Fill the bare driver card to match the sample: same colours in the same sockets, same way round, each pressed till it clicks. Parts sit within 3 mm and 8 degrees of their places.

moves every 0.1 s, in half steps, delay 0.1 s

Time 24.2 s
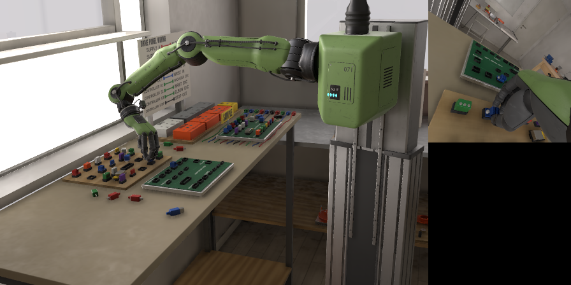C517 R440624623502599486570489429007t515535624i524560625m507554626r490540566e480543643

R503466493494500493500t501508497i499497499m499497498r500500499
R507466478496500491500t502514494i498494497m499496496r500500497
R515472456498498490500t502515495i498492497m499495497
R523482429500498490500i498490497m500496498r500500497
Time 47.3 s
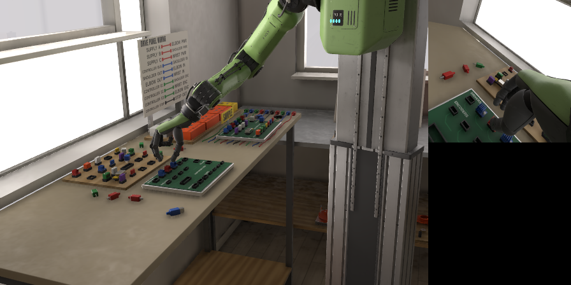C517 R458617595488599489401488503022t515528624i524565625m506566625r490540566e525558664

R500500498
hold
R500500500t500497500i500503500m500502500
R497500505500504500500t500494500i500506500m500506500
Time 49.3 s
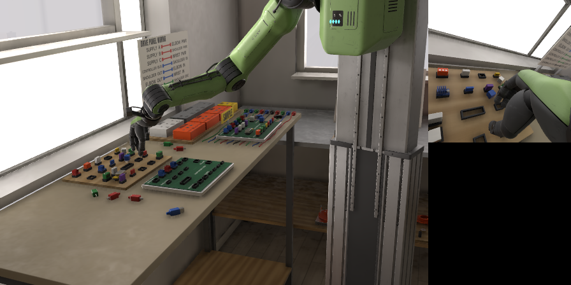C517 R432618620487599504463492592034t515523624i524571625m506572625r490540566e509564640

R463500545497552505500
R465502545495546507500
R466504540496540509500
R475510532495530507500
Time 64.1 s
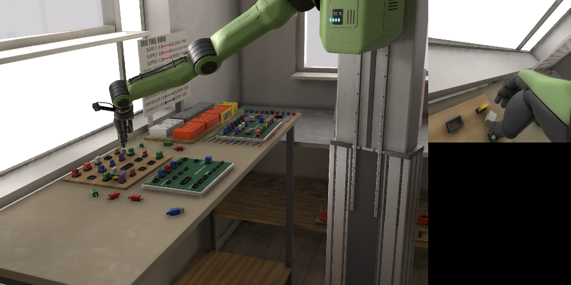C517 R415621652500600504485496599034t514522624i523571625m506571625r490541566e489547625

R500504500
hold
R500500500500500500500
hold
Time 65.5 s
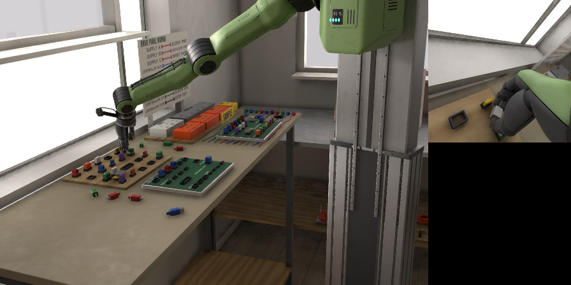C517 R415627652497600500484499599021t515527624i523565625m506563625r490541566e488547623

Rt500503500i500496500m500495500
Rt500499500i500496500m499500500
Rt499500500i500499500m500499500
R500498500t500508498i500498499m500496498r500500499
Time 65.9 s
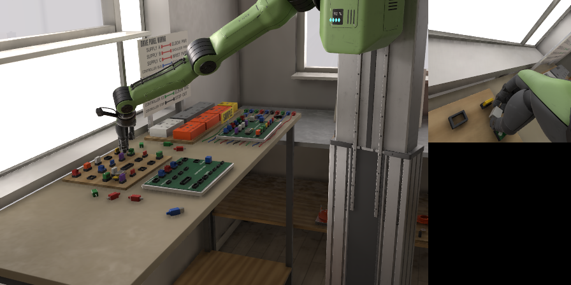C517 R415627652497600500484499599017t515528624i523561626m506559626r490541566e488547623

R500492500t501515496i499496498m500493497r500500497e500492500
R500486500t502518495i499493498m499491496e500486500
R500488500i499493498r500500497e500488500
Rr500500497e500496500
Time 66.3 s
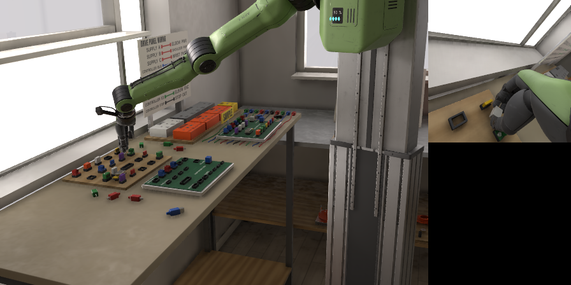C517 R415625652497600501484499599014t515530624i523561625m506559625r490541563e488545623

Ri499492497
Rr500501497
hold
hold
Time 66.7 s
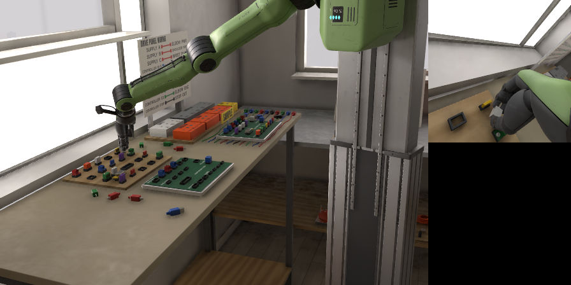C517 R415625652497600501484499599014t515530624i524560625m506559625r490541560e488545623

R500494500502500500500i499493498r500501497
R500488498504498499500
R502480498507496496500
R503472497509494496500
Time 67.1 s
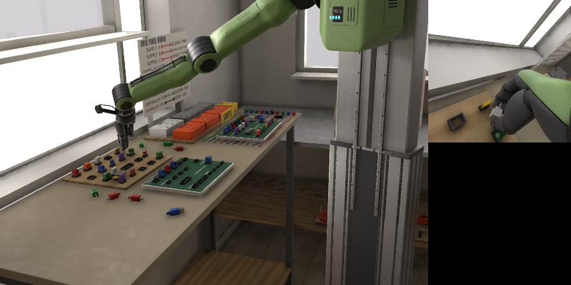C517 R415624652498600502484498599014t515530624i524560625m506559625r490542557e489546624

R509466494513488493500
R516466488517484492500
R527476482516476490500
R534488476516468490500
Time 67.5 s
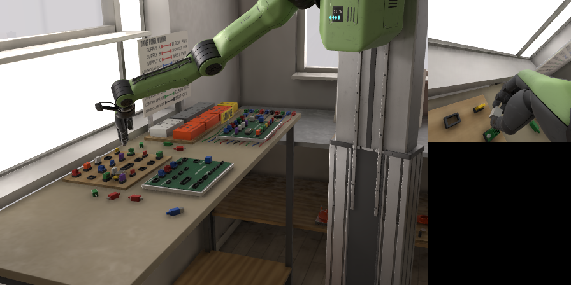C517 R417618651502599511476490596014t515530624i524560625m506559625r490542556e493549630

R534496476515460495500
R532498476514454497500
R532498478512450499500
R532500478510448500500
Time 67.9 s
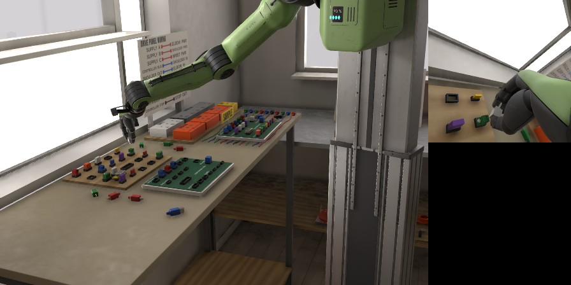C517 R424616647501597523450480585014t515530624i524560625m506559625r490542556e503554642

R534502478508446500500
R534502478506446499500
R536504478505446497500
R536502478505448495500
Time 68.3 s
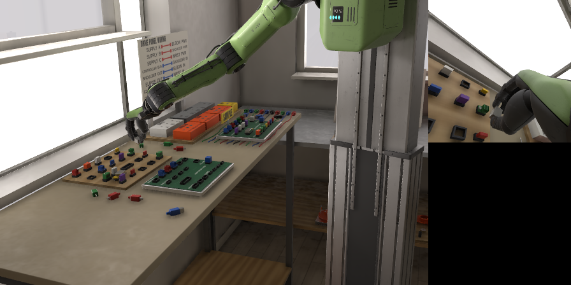C517 R430615643491595528423475558014t515530624i524560625m506559625r490542556e511552657

R536502479505448495500
R536504479503448493500
R534504480504448491500
R532504478506448488500
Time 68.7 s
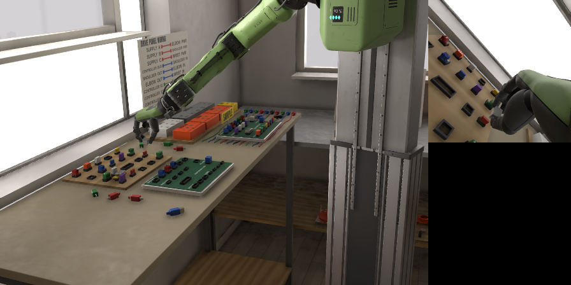C517 R437615639484595527406477524014t515530624i524560625m506559625r490542556e514541669

R530504477505448487500
R527504475505448487500
R525504474503448485500
R522502472502450483500
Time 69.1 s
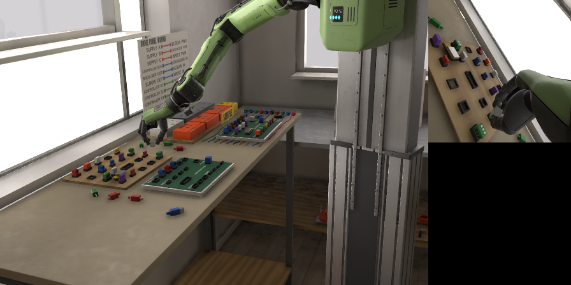C517 R443615634482595525402485487014t515530624i524560625m506559625r490542556e510528674

R520500471500450484500
R515500468500450482500
R514498464496450480500
R515498460493452479500
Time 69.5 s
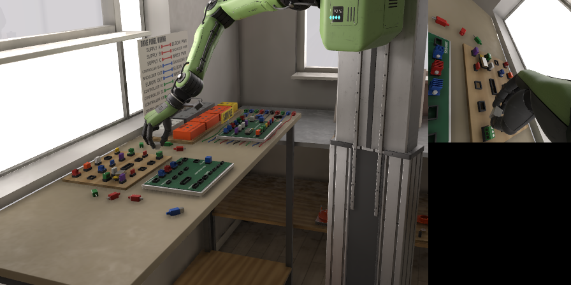C517 R447616628485597520412496452014t515530624i524560625m506559625r490542556e502515672

R523498464490454476500
R530500469490458474500
R536500478488462472500
R542500486485464471500
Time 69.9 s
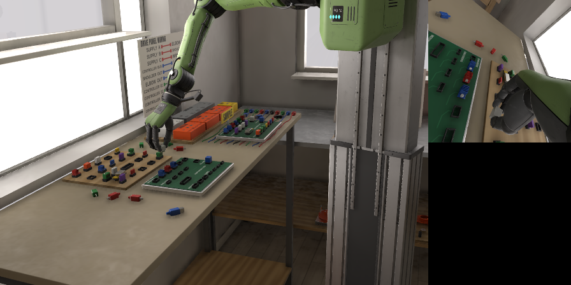C517 R452616620496599511433505426014t515530624i524560625m506559625r490542556e495507667

R553500498485466469500
R565500508487468468500
R582502508486468473500t503516495i498492497r500501500
R592506506483468481500
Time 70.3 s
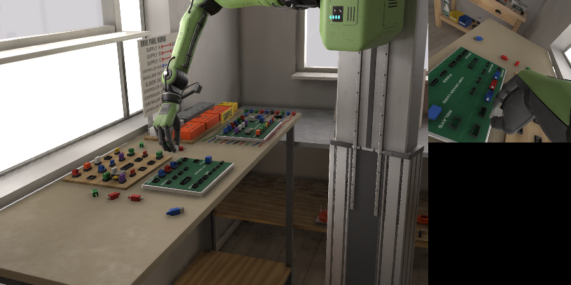C517 R463616619516599502455509411014t515530624i524560625m506559625r490542556e493505664

R574516500489480498500
R544526496497496515500
R520526496502506520500
R507520496504510520500
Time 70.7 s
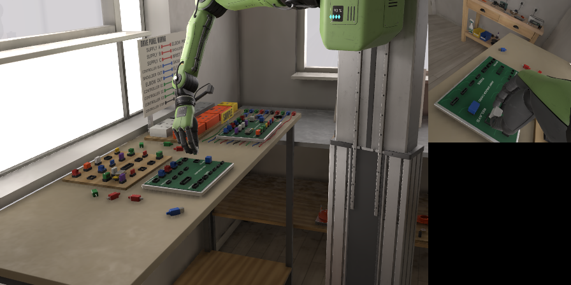C517 R478619619519598498468504405014t516530624i523560625m506558625r490543556e498508669

R502512498503508514500
R502508500502506508500
R500504500501502504500
R500502500
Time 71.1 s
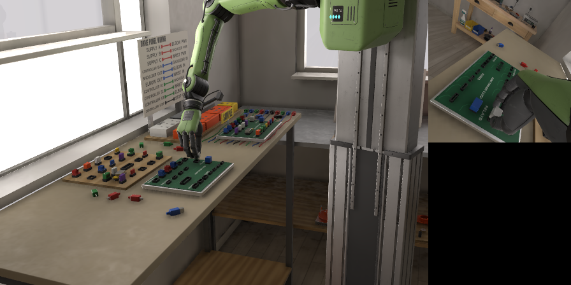C517 R479622619509600499463503407014t516530624i523560625m506558625r490543556e503512673

hold
Rt501517495
hold
R500502498499496506500
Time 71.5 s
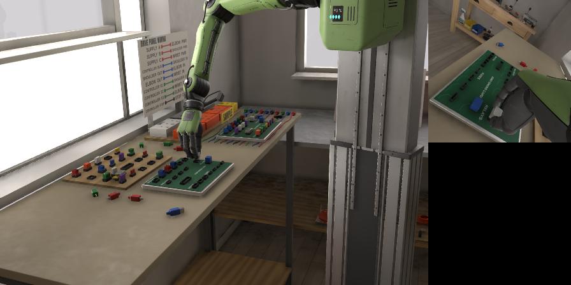C517 R479623619508600499462502407014t516530624i523560625m506558625r490543556e503512674

R500506498499490515500
R502510500497492515500
R502510502496498511500
hold
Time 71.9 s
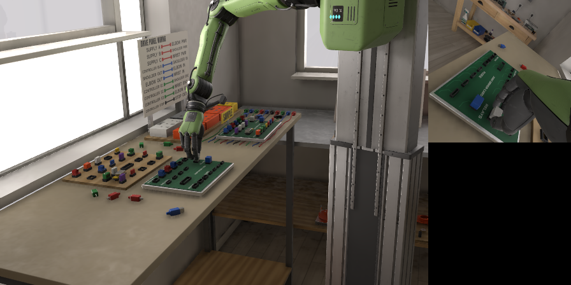C517 R479624619500600498467498406013t515530624i523560625m506558625r490543556e506515676

R500506500
hold
hold
hold
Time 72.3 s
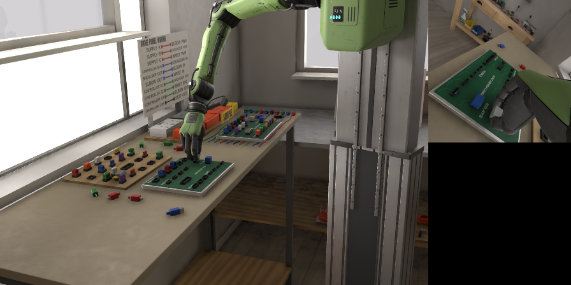C517 R478625619498600498466497406013t516530624i523559625m506557625r490543556e508517677

R500502502498502502500i499493498m500494498
R501508504497502505500t501521493i499491497m500492497
R501512506497504507500t501522492
R500516508497504507500m500492496
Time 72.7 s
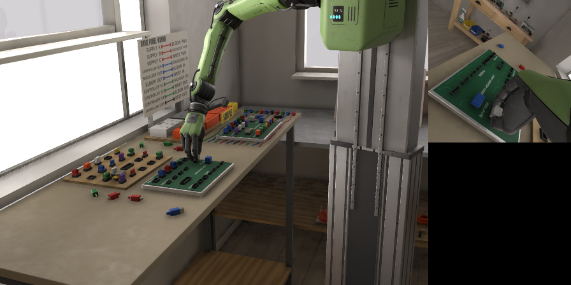C517 R478625619496600497465495406012t516531624i523559625m506557625r490543556e510519678

R499514506497504505500i498490497
Rt502521493i498491497m500491496
R499510506
hold
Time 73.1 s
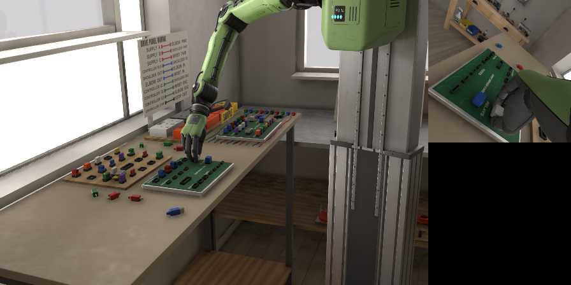C517 R478626619493600495464493407012t515532623i523560625m506557625r490543556e513522679

R499508504t501516496i499493498m500493497
R500506502502500500500t500505499i500498499m500497499
R502502498t500499500i500501500m500501500
Rt500498500i500502500m500503500
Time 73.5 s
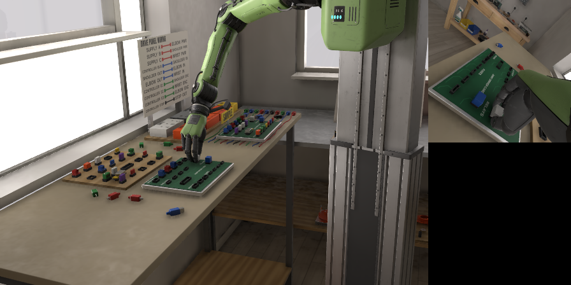C517 R478626619493600496464494407013t515530623i523560625m506557624r490543556e513522679

Rt500498500i500504501m500504501
Rt500497500i500505500m500505500
Ri500503500m500503500
hold
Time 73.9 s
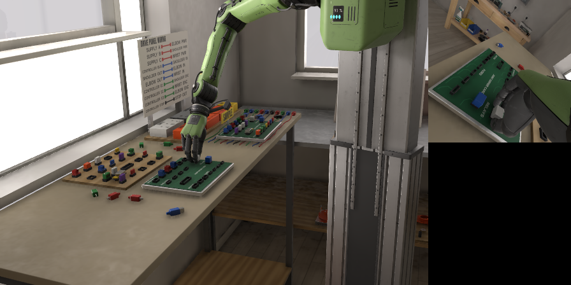C517 R478626618493600496464494407020t514528623i523564625m506562625r490543556e513521679

R500490502t501498500e500490500
R500474502t501498501e500474500
R500460500i500501500m500502500r500499501e500460500
R502456500t500501500i500502500m500504500r500498505e500456500
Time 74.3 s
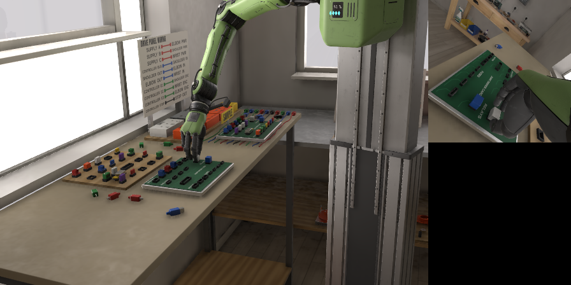C517 R478623619494600496464494407023t515525623i523565625m506563625r490543556e513519679

R502464500t500501500m500504500r500499505e500464500
R502482502i500502501m500503501r500499505e500480500
R500496502t500500501r500499505
Rr500499504
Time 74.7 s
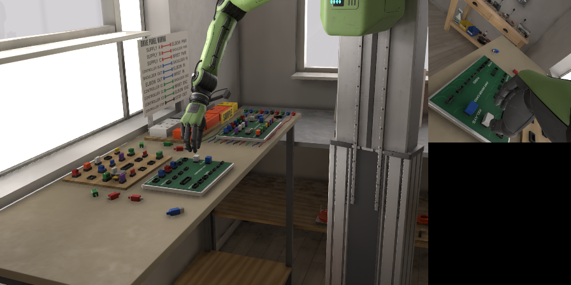C517 R479617619494600496464494407026t515526624i523567625m506567625r490541562e513512679

Rr500499503
hold
hold
Rt500497501i500505501m500497498
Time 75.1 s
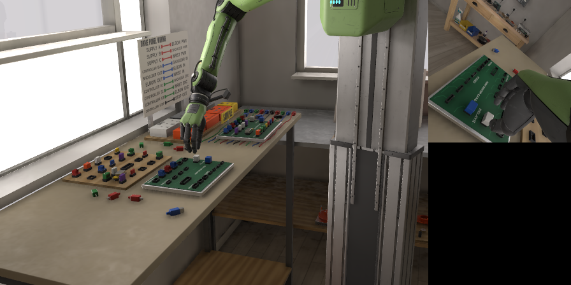C517 R478617619494600496464494407027t515526625i523568626m506568625r490540566e513512679

Rt499486502i498517502m499485488
Rt500473501i495528500m499476469
Rt501471499i494527498m500482462
Rt500476496i494520496m501493469
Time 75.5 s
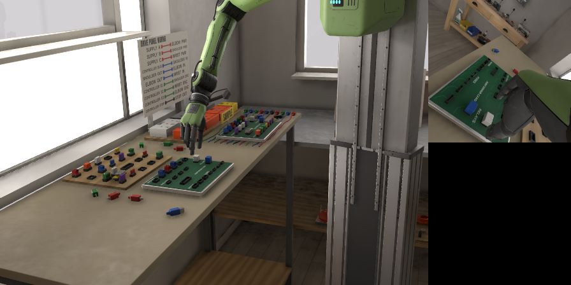C517 R478617619494600496464494407047t515506627i520591627m505546602r490540566e513512679

Rt500487497m501498483
hold
Rm500500495
R500500498t500504501i500497501m500501496
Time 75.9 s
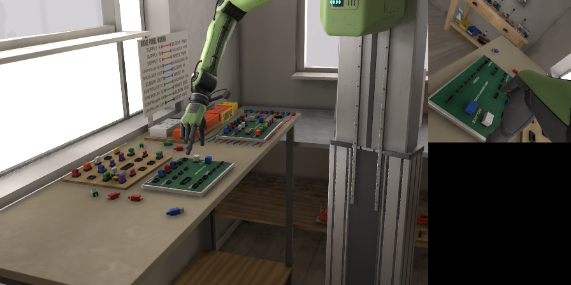C517 R478617619494600496464494407070t515488623i515604624m506542578r490540566e513512679

R491498496500504502500t500511501i500488501
R481498490501510504500t500514501i500488501
R467496483502520508500t500512500i500489500
R458494477502528510500t500511500i500490500
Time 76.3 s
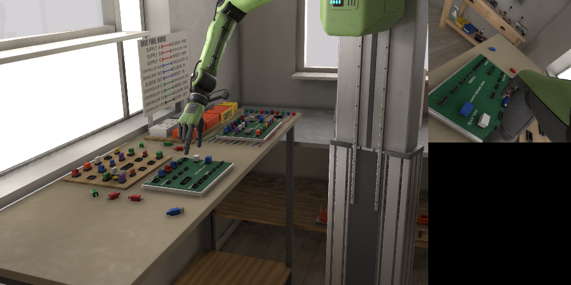C517 R476617618491600497460494409052t515501625i515592626m506544574r490540566e513513679

R447492473501536512500t500512500i500489500
R440494470499542513500t500513500i500490500
R436494471497548513500t500511500i500489500
R434494470496552511500t500509500i500495500
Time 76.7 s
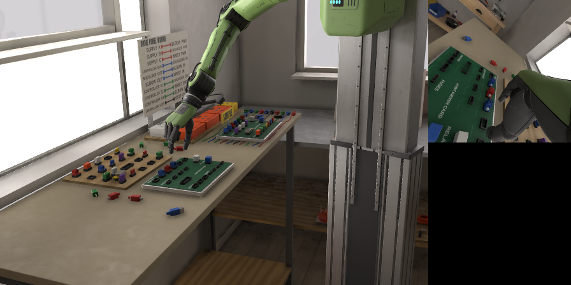C517 R464615612483599500437489423030t515515625i515579626m506544574r490540566e517520678

R433494468494554510500t500502500i500494500
R433494468494554508500t500502500
R433494468495552505500i500496499
R433494468494552501500t501509498i501490498m500500498r500500498
